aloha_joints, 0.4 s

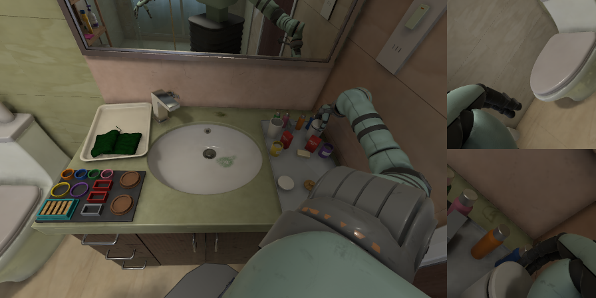R joints -22 55 48 76 70 -72 33, 207 -786 101, 0 -1 -100, 57 -82 0, 52, tips 13 8 105, 18 73 105, 4 73 105. L joints 119 77 -146 135 -164 69 -67, 399 327 138, 0 0 -100, -87 -50 0, 81, tips 13 10 103, 18 -89 104, 3 -90 105. Torso joints 274. Base. Head -46 45. Camera 95 -60 600, 42 -51 -75, -72 -69 7
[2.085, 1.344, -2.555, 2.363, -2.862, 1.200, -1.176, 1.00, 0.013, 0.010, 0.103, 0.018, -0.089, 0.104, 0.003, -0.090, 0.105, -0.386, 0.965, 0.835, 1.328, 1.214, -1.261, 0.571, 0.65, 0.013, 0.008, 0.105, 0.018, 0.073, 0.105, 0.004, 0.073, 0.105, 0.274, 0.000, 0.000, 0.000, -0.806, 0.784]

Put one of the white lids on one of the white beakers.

[2.085, 1.344, -2.555, 2.363, -2.862, 1.200, -1.176, 1.00, 0.013, 0.010, 0.103, 0.018, -0.089, 0.104, 0.003, -0.090, 0.105, -0.373, 0.954, 0.816, 1.314, 1.189, -1.236, 0.559, 0.46, 0.014, 0.018, 0.104, 0.018, 0.066, 0.105, 0.003, 0.069, 0.104, 0.274, 0.000, 0.000, 0.000, -0.806, 0.784]
